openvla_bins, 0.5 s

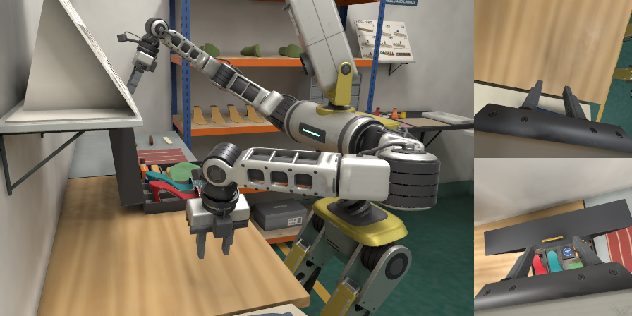R -346 -227 1253, -44 89 13, -32 -29 90, 75. L -47 184 777, -12 83 55, 95 -7 31, 41. Base. Camera 531, 2 -95 -30

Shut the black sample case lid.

118 149 132 128 130 129 158 128 128 128 128 128 128 94 128 128 128
